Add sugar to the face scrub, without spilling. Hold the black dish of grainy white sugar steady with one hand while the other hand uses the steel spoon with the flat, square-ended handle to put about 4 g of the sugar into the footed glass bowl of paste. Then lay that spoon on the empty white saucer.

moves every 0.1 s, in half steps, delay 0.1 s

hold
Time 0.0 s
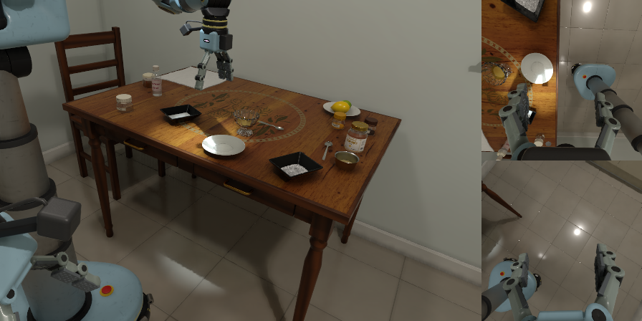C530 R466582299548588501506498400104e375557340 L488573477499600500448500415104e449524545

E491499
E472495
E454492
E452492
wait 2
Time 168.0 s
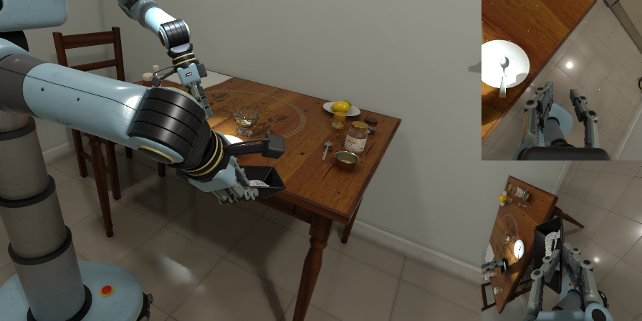C530 R509579365542573554511555417004e410527359 L484592466538588473507468406032e419533547

L539458377468502498500
L539462377468502498500
L539468377468502498500
L539472377467500500500
L539478377467500500500
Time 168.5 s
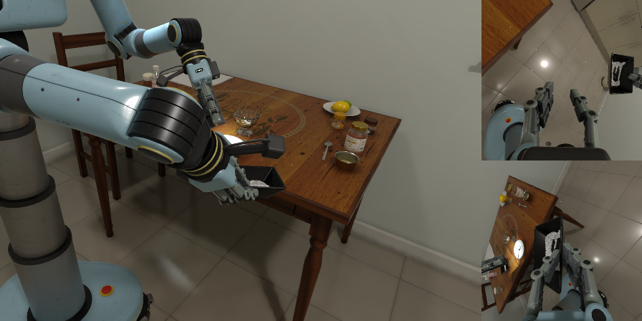C530 R509579365542573554511555417004e410527359 L494582431539576448506441419032e417560510

L539482379469502500500
L534488392474502499500
L529490410478500500500
L520496437484500499500
L514496458488500500500
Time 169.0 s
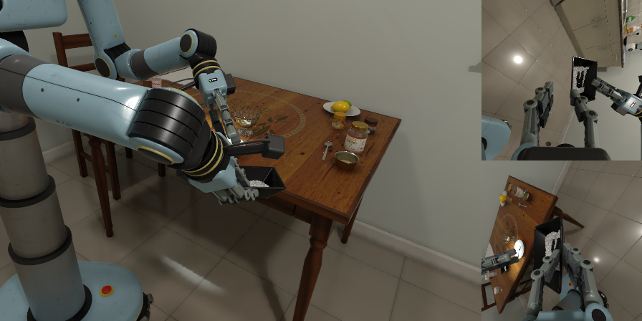C530 R509579365542573554511555417004e410527359 L503578403537562431506424435032e419565484

L506500481
hold
hold
hold
hold
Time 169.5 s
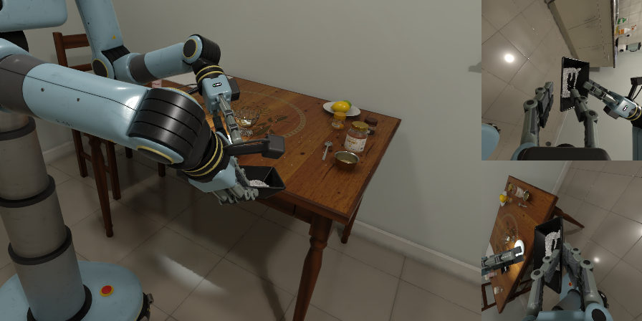C530 R509579365542573554511555417004e410527359 L504578399537559429506422438032e419565482

hold
hold
L500500502
hold
hold
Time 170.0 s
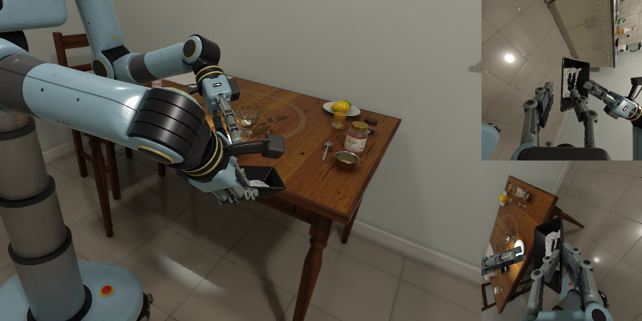C530 R509579365542573554511555417004e410527359 L504578399537559429506422438032e419565482

hold
L501504494
L505510485498500500500
L509516475
L509520471
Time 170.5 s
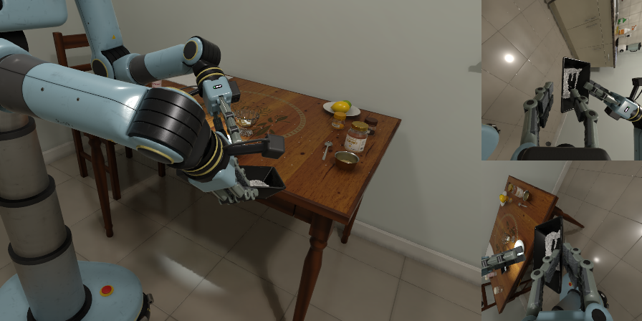C530 R509579365542573554511555417004e410527359 L505579398537559429506422438032e419565481

L509522471500498500500
L509522471
L507522475
L506518477
L505512483
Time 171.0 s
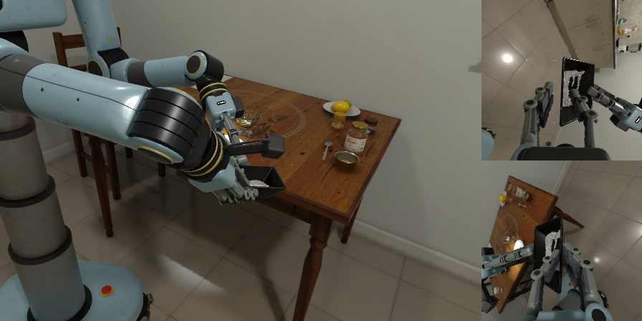C530 R509579365542573554511555417004e410527359 L507585390538559429506421439032e419564472

L504508489
L501504494
hold
hold
hold
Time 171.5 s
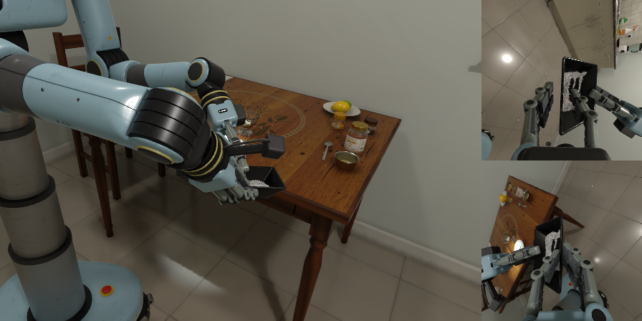C530 R509579365542573554511555417004e410527359 L508587388538559429506421439032e420564470

L500498502500500500468
L500498500
hold
hold
hold
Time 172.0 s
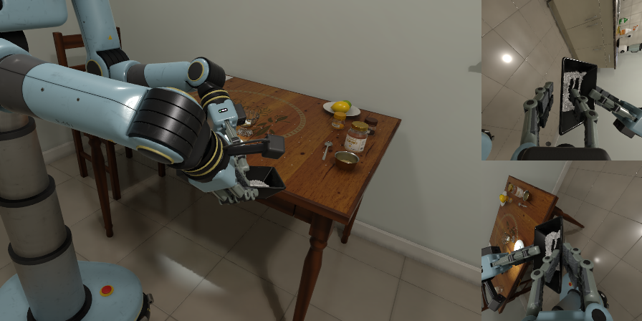C530 R509579365542573554511555417004e410527359 L508587388538559429506421439032e420564470

hold
hold
hold
hold
hold
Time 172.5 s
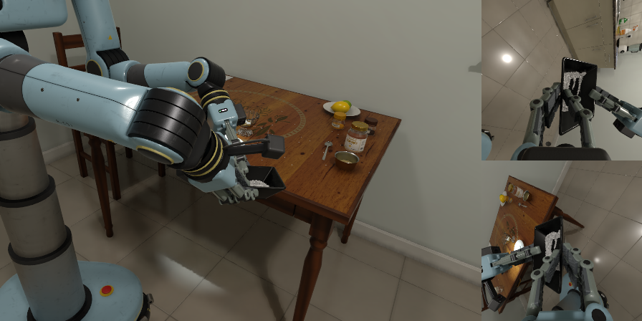C530 R509579365542572554511555418004e410527359 L508587388538559429506421439004e420564470

hold
hold
hold
hold
hold
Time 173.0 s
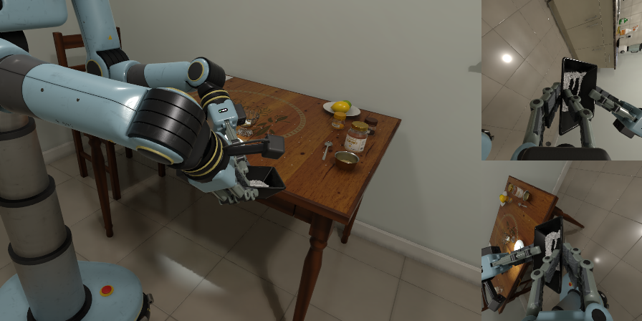C530 R509579365542572554511555418004e410527359 L508587388538559429507421439004e420564470

hold
R500498500500500500528
hold
hold
hold
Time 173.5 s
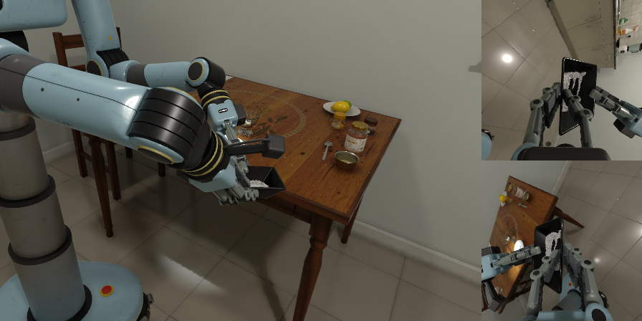C530 R509578364542572554511555417013e410527359 L508587388538559429506421438004e420564470

R498500500
hold
hold
hold
hold
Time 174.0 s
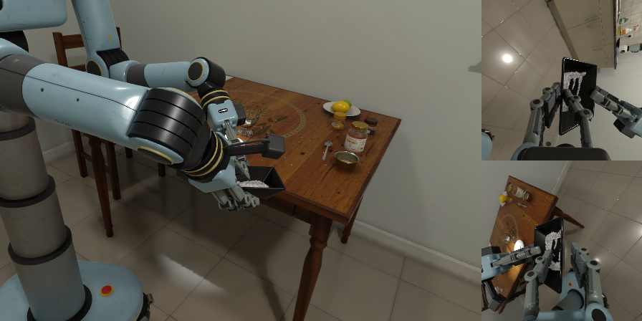C530 R509579364542572555511555418034e410527359 L508587388538559429506421438004e420564470

hold
R496494497
R495482493
R490470486
R487458481
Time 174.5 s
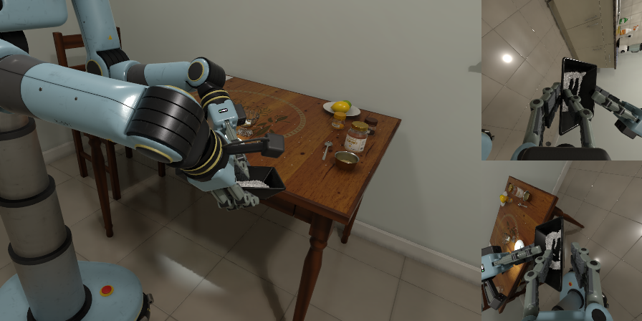C530 R509577364542572554511555417034e410528359 L508587387538559429506421438004e420564470

R486452477
R486448475
R488454479
R491462484
R494476489
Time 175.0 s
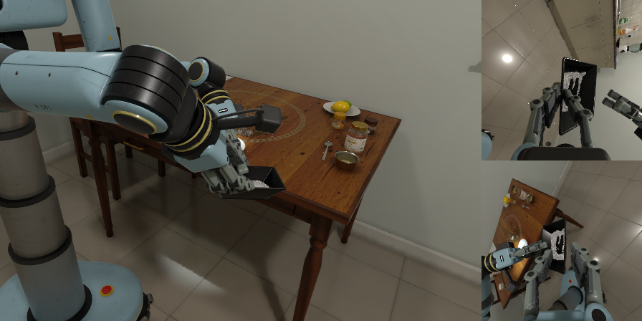C530 R505565358542573554511555417034e408530357 L508587387538559429506421438004e420564470

R497488495
R498496500
hold
hold
hold
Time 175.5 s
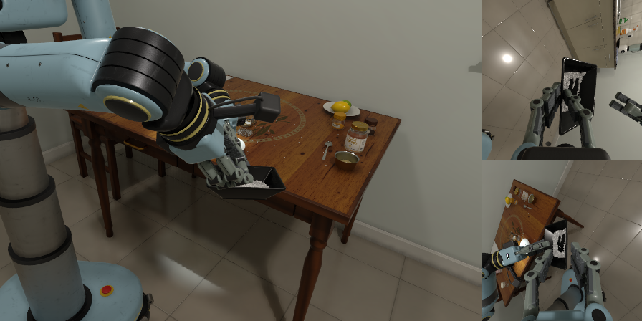C530 R505563357542573554511555417034e407530357 L508587388538559429506421438004e420564470

L501502506502500500500
L505506515506500499500
L509510528513500498500
L515512541518498499500
L523518561524496500500
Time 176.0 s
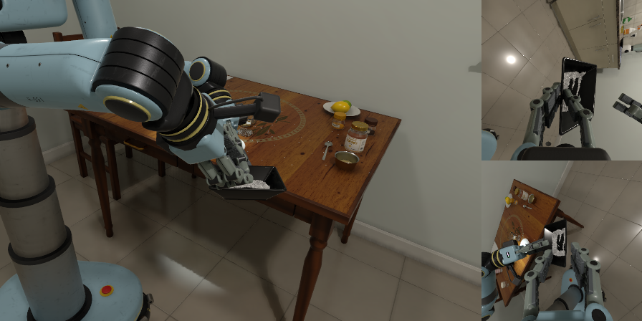C530 R505563357542573554511555417034e408530357 L509589391538563432506425434004e422564472

L532524579527492499500
L536530592520490500500
L537530596512488500500
L539530599502488500500
L537530596496488499500
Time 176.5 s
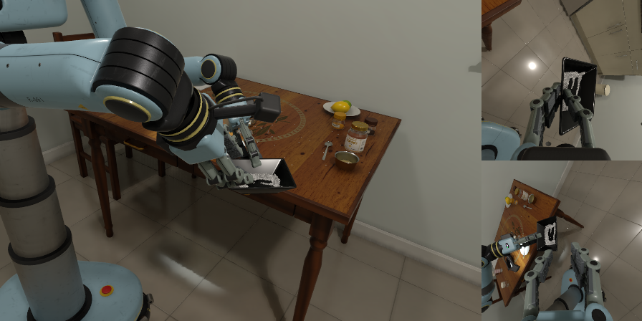C530 R505563357542572554511555417034e407530357 L517595410542573446511437423004e427563483

L537528598494488499500
L537528598498488500500
L539528597500488500500
L537530596504488501500
L537532596504486499500
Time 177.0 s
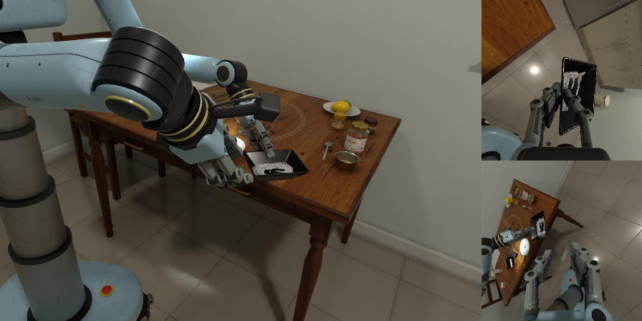C530 R505563357542573554511555417034e407530357 L528602434547572449518435426004e432558503

L537534596502486498500
R498500500 L537536596498484500500
L537538596498484500500
L536540594500482500500
L534544592500484500500
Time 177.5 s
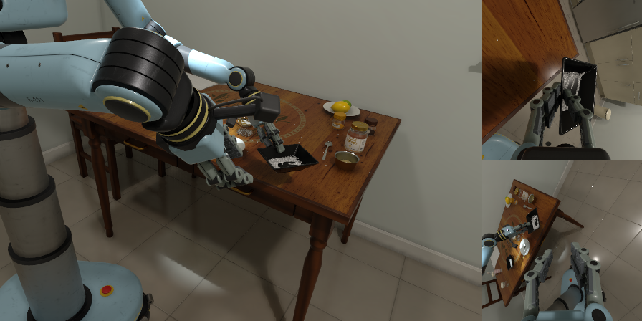C530 R505563357542573554511555417034e407530357 L538612459553572456528436429004e436552515

L531546583502484500500
L529546576502484500500
L523540561502484500500
L517532550500486500500
L512522535500488498500
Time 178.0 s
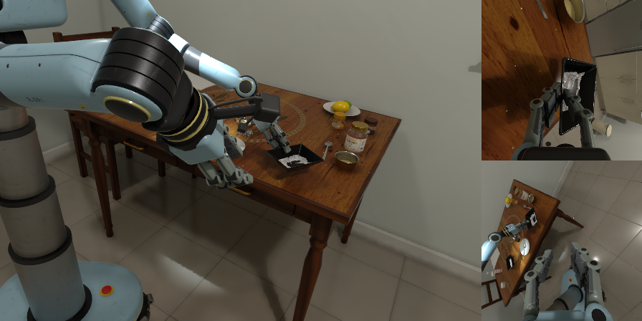C530 R505563357542573554511555417034e407530357 L546623479558573464537436433004e441550515

L508516522500492498500
L504508509
hold
L498498500
hold
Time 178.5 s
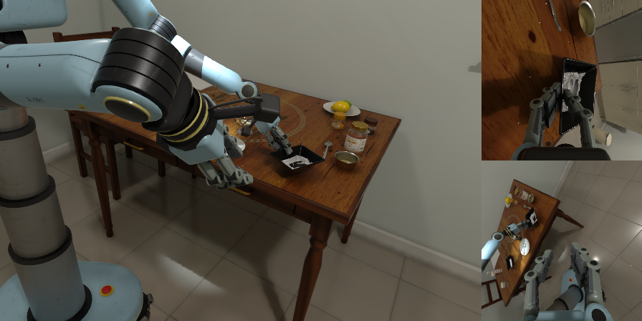C530 R505563357542573554511555417034e407530357 L548627485561572468541436435004e443550513

hold
hold
hold
L500496498
hold
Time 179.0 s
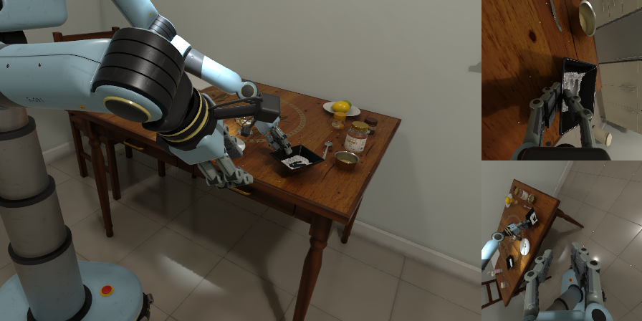C530 R505563357542573554511555417034e407530357 L548627485561572468541436435004e443550514

hold
hold
L498510500
L498520500498500502500
L498524500
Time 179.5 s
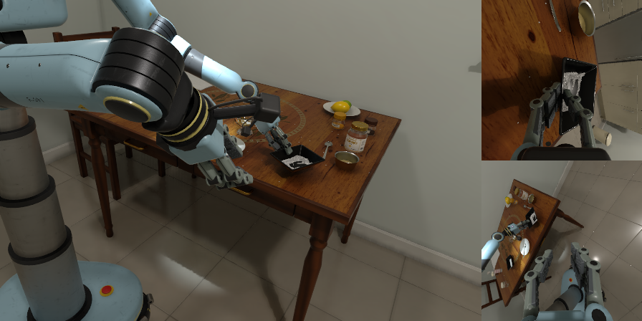C530 R505563357542573554511555417034e407530357 L548627484561572468541436435004e443550513

L500520500
L500516500
L500512500
L500506500
L498502500
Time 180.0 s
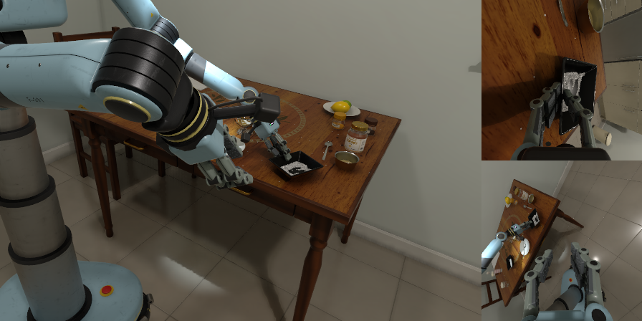C530 R505563357542573554511555417034e407530357 L548633484560573467541436435004e446550509

L498500502
hold
hold
hold
hold
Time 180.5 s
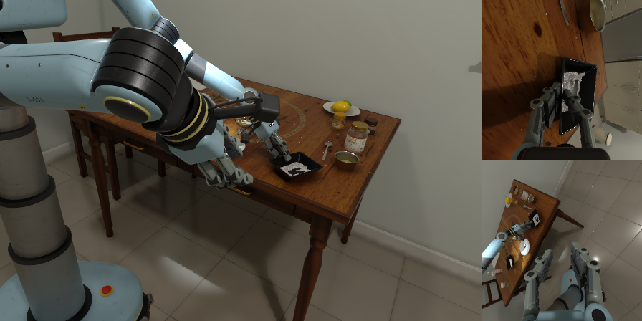C530 R505563357542573554511555417034e407530357 L548633484560573467541436435004e446550508

hold
hold
hold
hold
L500500500498500500517
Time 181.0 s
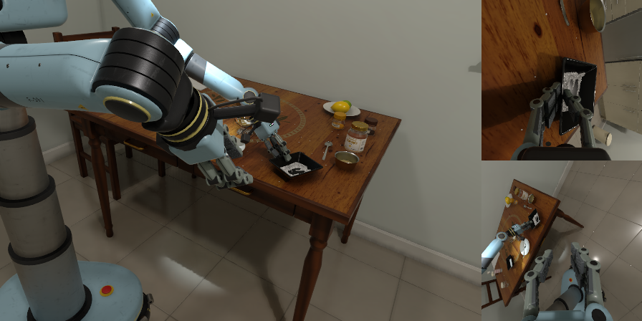C530 R505563357542573554511555417034e407530357 L548633484560573467541436435004e446550508

hold
hold
L498500500
hold
hold
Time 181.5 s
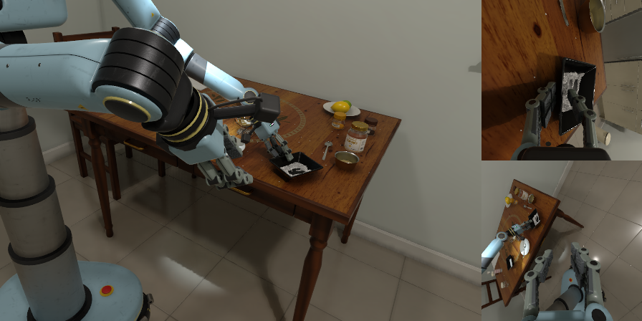C530 R505563357542573554511555417034e407530357 L548633484561572466541435436022e446550508

hold
hold
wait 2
L498496502
L491486506
L483474513
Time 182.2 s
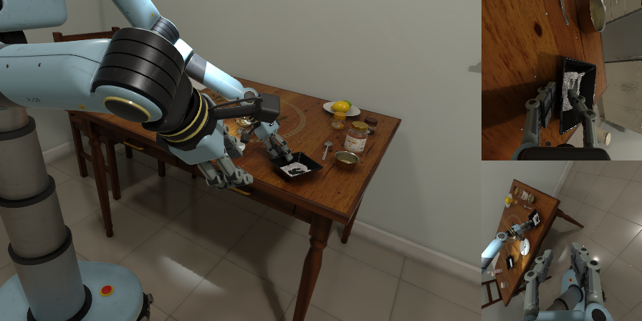C530 R505563357542573554511555417034e407530357 L548633485560572466541436436023e446550509

L476462518
L471452523
L469442523
L470432519
L471428515500502500500
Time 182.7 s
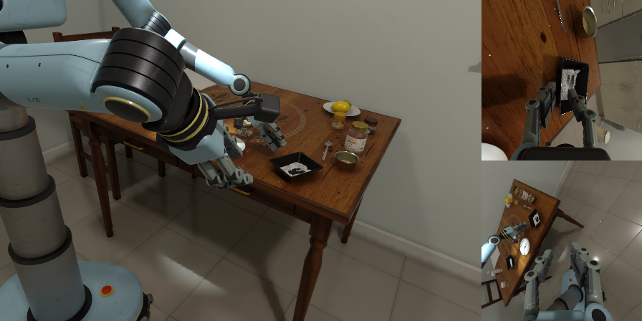C530 R505563357542572554511555418034e407530357 L541620490561572467542436436023e436546527

L473426513
L473424513
L475430512
L480446507
L487464504
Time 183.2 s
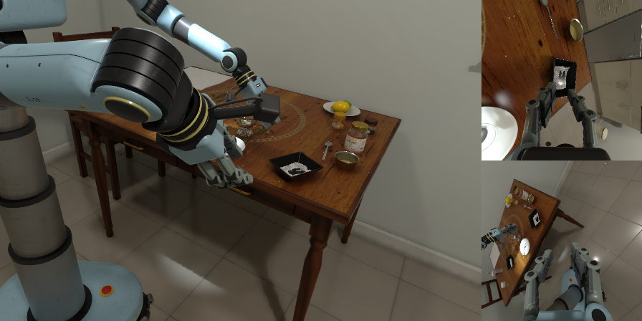C530 R505563357542572554511555418034e407530357 L535604494560573467541436435023e434533542

L496480501
hold
hold
hold
hold
hold
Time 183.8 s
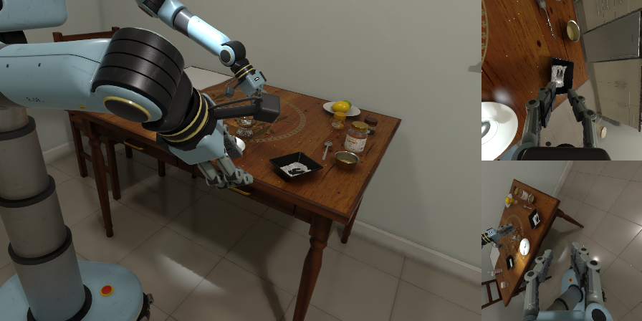C530 R505563357542573554511555417034e407530357 L534600494560572466541436435023e434528546

L498500502
hold
hold
hold
hold
hold
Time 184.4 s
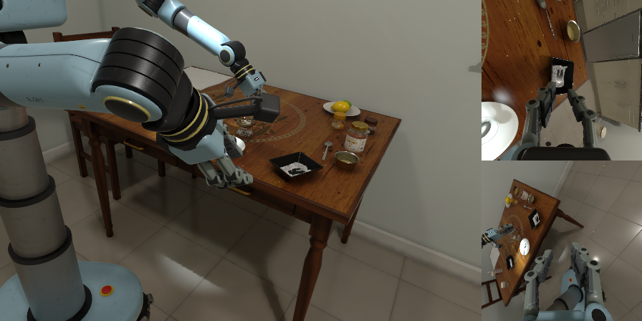C530 R505563357542573554511555417034e407530357 L534601494560572466541436435023e434527546

hold
hold
hold
hold
hold
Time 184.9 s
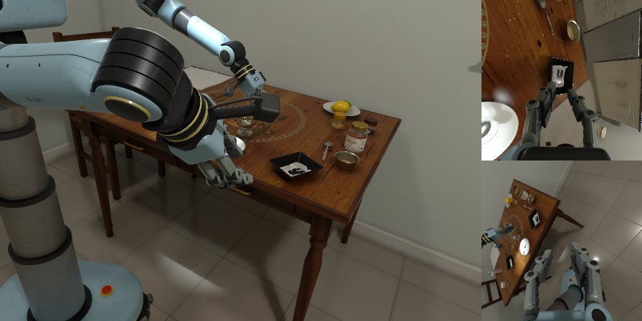C530 R505563357542573554511555417034e407530357 L534601494560572466541436435023e434527546

done
